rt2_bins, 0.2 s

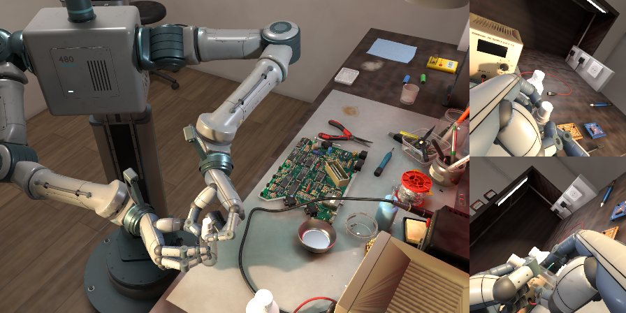R 606 285 110, 14 99 2, 99 -14 1, 24, tips 14 29 121, 24 67 123, 6 68 123, -8 29 64, -17 31 57. L 620 281 134, 68 -56 -47, -63 -77 0, 0, tips 18 -34 104, 19 -57 105, 7 -33 70, -8 -29 63, -17 -31 56. Camera 1054 306 694, -76 6 -65, 7 100 0

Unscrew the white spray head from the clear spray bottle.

0 127 128 128 128 128 116 232 128 128 128 128 128 128 128 128 128 128 128 128 128 128 128 129 128 128 128 128 139 255 128 128 128 128 128 128 128 128 128 128 128 128 128 128 128
